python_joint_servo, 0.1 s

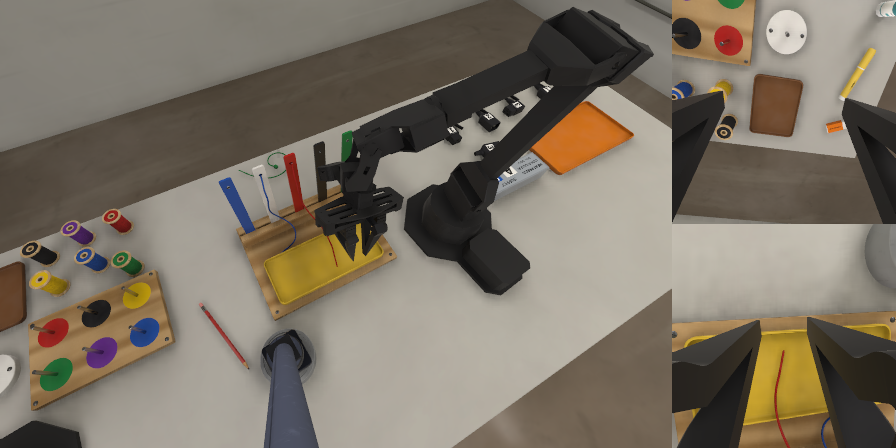R joints 73 -20 129 23 65 67, 69 -197 143, -30 23 -93, 8 97 21, 26. L joints 1 -19 90 -1 110 1, 301 470 321, -3 2 -100, -1 100 2, 66. Camera -105 -36 651, 41 -27 -87, -55 -84 0
right.servo_j([1.268, -0.347, 2.253, 0.407, 1.135, 1.161])
right.gripper.move(0.026)
left.servo_j([0.013, -0.324, 1.578, -0.019, 1.915, 0.014])
left.gripper.move(0.066)

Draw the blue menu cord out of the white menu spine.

right.servo_j([1.237, -0.344, 2.097, 0.361, 1.306, 1.210])
